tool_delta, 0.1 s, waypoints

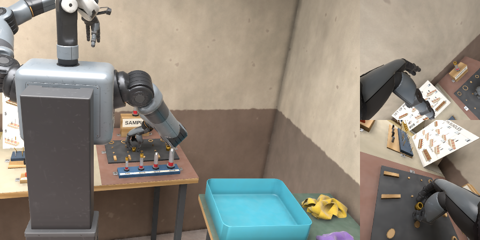R -162 856 1653, 0 100 0, -93 0 37, 26, tips 17 26 124, 25 68 125, 6 68 125, -13 40 66. L -367 328 1663, 0 100 0, 11 0 -99, 96, tips 17 13 122, 29 -106 123, 6 -107 125, -18 -107 121. Camera 875, 3 38 92, 100 -9 0

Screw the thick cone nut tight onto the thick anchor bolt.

R500500500500500500493t500506500i500497500m500496500r500500500 L500499500
